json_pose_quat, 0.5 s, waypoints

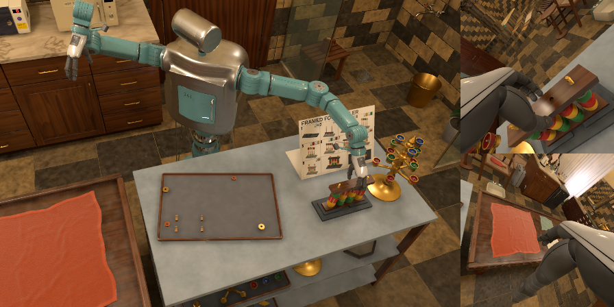R 445 -363 1315, 0 0 -100, 100 0 0, 96, tips 15 -12 123, 21 106 124, 4 106 125. L 279 805 979, -1 1 -100, -76 -65 0, 43, tips 15 -18 125, 24 -76 126, 6 -76 126. Base. Camera 1449 569 2281, -64 -18 -75, -35 94 7
{"right": {"position": [0.445, -0.363, 1.315], "rotation": [0.000, -0.707, -0.707, 0.000], "gripper": 0.096, "thumb": [0.015, -0.012, 0.123], "index": [0.021, 0.106, 0.124], "middle": [0.004, 0.106, 0.125]}, "left": {"position": [0.279, 0.805, 0.979], "rotation": [0.004, -0.907, 0.420, 0.008], "gripper": 0.043, "thumb": [0.015, -0.018, 0.125], "index": [0.024, -0.076, 0.126], "middle": [0.006, -0.076, 0.126]}, "base": [0.000, 0.000, 0.000]}

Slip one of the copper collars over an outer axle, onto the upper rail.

{"left": {"position": [0.279, 0.805, 1.065], "gripper": 0.055, "thumb": [0.015, -0.012, 0.125], "index": [0.024, -0.081, 0.125], "middle": [0.006, -0.082, 0.126]}}
